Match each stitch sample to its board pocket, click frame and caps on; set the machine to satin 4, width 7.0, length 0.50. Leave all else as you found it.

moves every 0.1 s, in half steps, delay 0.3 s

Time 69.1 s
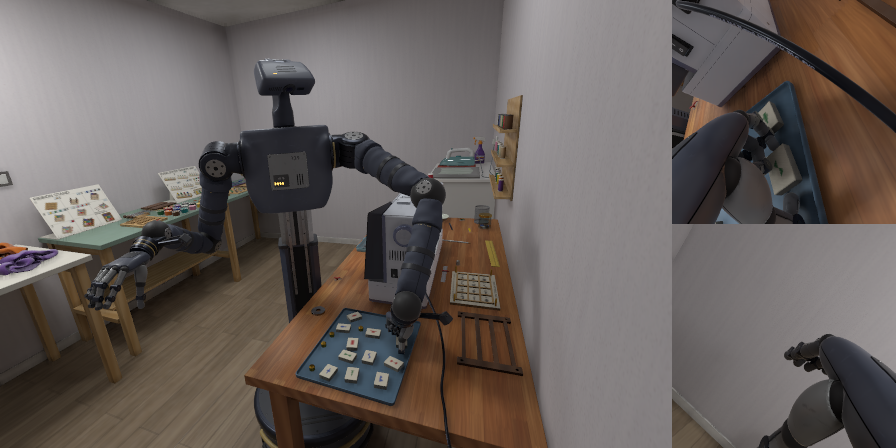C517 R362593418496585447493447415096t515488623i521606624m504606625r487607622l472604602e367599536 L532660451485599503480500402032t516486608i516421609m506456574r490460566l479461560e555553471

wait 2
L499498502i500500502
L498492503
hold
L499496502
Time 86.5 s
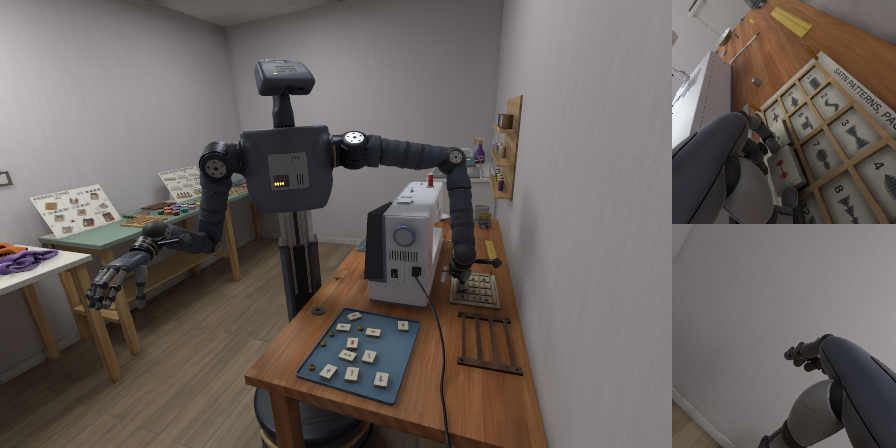C517 R362593418496585447493447415096t515488623i521606624m504606625r487607622l472604602e367599536 L602656521494599511464508407025t517480606i517426607m506455563r490457556l478459551e589539525

L497502501
hold
hold
Lt500494498i500506499
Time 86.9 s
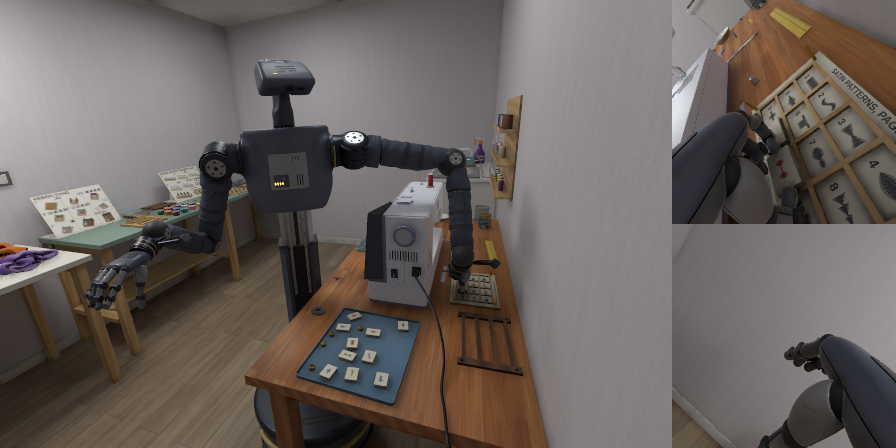C517 R362593418496585447493447415096t515488623i521606624m504606625r487607622l472604602e367599536 L602657521501600509464508407025t516480606i516426607m506455563r490457556l478459551e589539525

Lt500498500i500502500
Lt500501500i500499500
Lt499502501i500498500
Lt499504501i500497499
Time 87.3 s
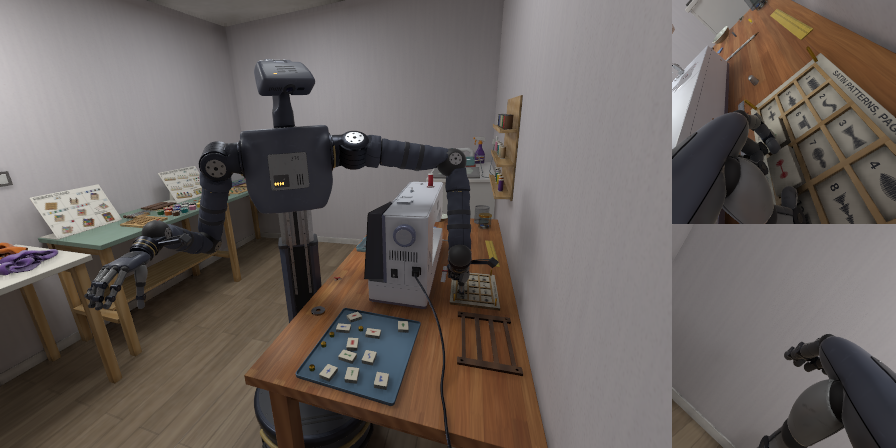C517 R362593418496585447493447415096t515488623i521606624m504606625r487607622l472604602e367599536 L602657521502600508465508407025t516480606i516426607m506455563r490457556l478459551e589539525

Lt500504502i500497501
Lt500502501
Li499497502
L502496501498502499500i499497501
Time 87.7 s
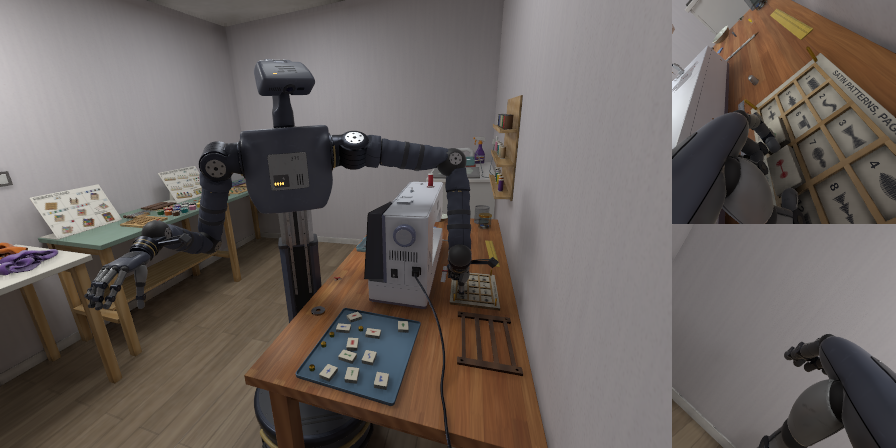C517 R362593418496585447493447415096t515488623i521606624m504606625r487607622l472604602e367599536 L602657521502600508465508407029t516483607i516424607m506455563r490457556l478459551e589539525

L501478503
L498454499497500501500i499496500
L492436476494498501500
L483426446494500501500t500501500i500500501m500501504r500502502l500501502
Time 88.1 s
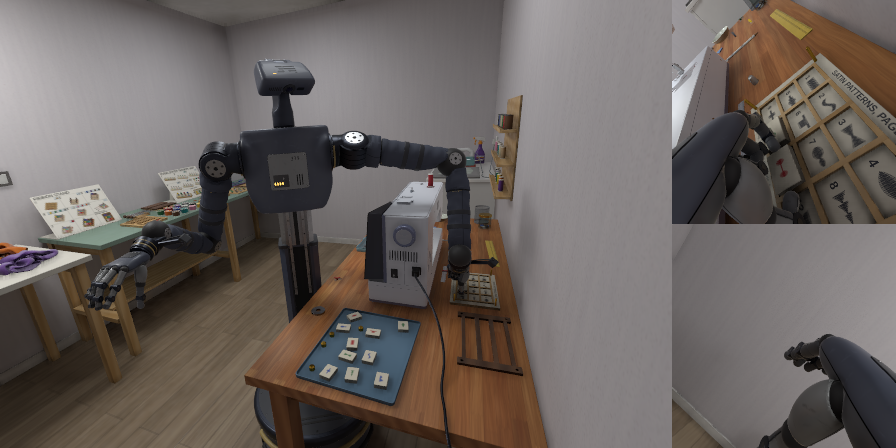C517 R362594418496585447493447415096t515488623i521606624m504606625r487607622l472604602e367599536 L602656520503600507464508407030t516484608i516423608m506455563r490457556l478459551e589538527

L473432416m500500506r500502506l501502505
L467442393m500500506r500500505l500501504
L461448384i500501500m500500506r500501503
L456450384500500500500m500501505r500500502l500500502
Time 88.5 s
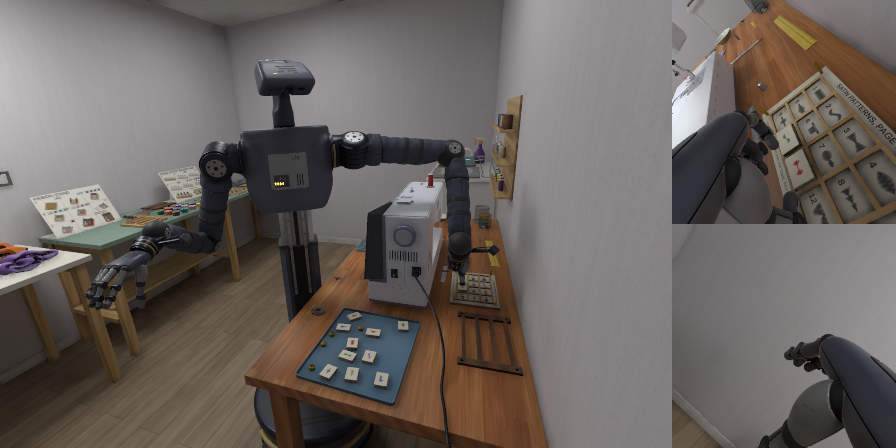C517 R362593418496585447493447415096t515488623i521606624m504606625r487607622l472604602e367599536 L599642513502600504464505407032t516485608i515420609m506456565r490459557l478459552e590531533

L451450388498498499500r500500502
L446452389499498497500m500500502r500500502
L439454392499498497500r500500502l500500502e482504417
L435456394498498496500r500500502
